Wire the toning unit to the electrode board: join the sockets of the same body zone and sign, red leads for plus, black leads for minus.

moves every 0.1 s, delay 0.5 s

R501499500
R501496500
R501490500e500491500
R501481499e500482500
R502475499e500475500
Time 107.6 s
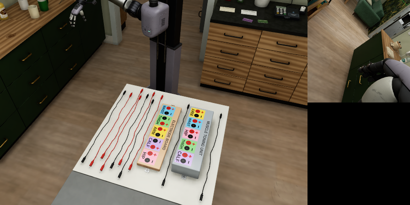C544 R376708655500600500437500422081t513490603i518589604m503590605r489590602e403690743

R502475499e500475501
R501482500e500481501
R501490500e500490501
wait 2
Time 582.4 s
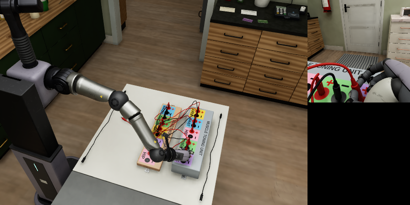C544 R540770447532563571592498461002t516528590i516547591m506538552r492537547e459705467

R499501501
R499502500
R498502499503500499500t500511495
R497501499505500498500
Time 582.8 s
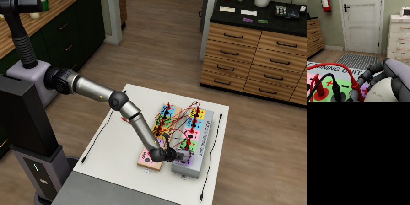C544 R540770447532563571592498460002t516528590i516547591m506538552r492537547e459705467

R497500498508500498500
R496501497510500498500t500514493i502487491
R496501496511500498500t501516491i503485489
R495501497512500497500t502519490i504483487
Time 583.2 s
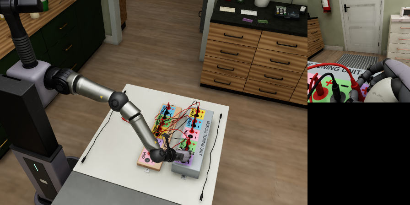C544 R540770446532562571592498460002t516528590i516547591m506538552r492537547e459706467

R496501498t502521488i504481485
Rt502523486i505479482
Rt503523485i506478481
Ri506478480
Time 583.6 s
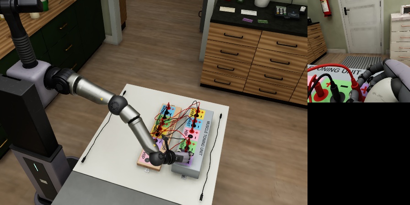C544 R540770446533555577592500461002t516528590i516547591m506538552r492537547e458711466

hold
hold
R497503501498501495500
R496505501496501490500
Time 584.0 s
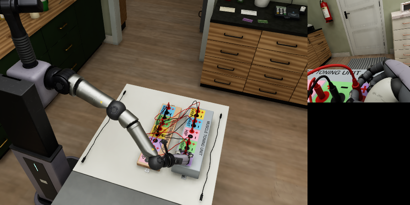C544 R539770445534547581592501461001t516529590i516547592m506538552r492537547e455717464

R496506501495500490500
R496507500496500493500
R497509500
R497510500
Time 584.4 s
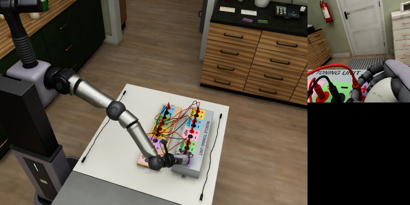C544 R539770445534547581592501461001t516529590i516547592m506538552r492537547e455717464

hold
R497507500
hold
hold
